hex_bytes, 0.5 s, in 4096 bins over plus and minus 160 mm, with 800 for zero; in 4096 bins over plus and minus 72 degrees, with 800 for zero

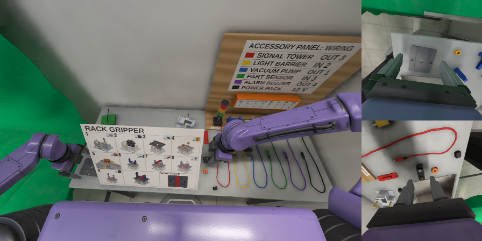R 133 602 204, -21 98 1, -8 0 -100, 42. L -429 638 178, 0 100 0, 12 0 99, 94. Base. Head 1 58. Camera 1536, 0 84 54, 100 0 0

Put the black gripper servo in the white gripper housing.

80680283F8008008008D8800800800800800800000800800800800800
